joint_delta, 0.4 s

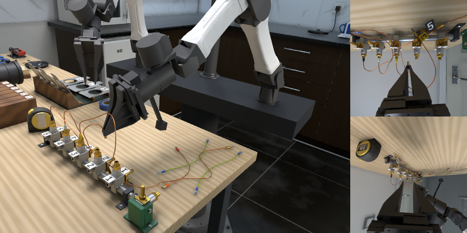R joints 20 19 103 9 70 -17, 511 -90 141, 55 56 -62, -72 69 0, 25. L joints 15 37 95 -18 89 7, 644 138 108, 88 -24 -41, 22 97 -11, 5. Camera 1013 584 419, -74 -52 -43, -60 80 6

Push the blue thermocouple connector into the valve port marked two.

L489544522307507441495
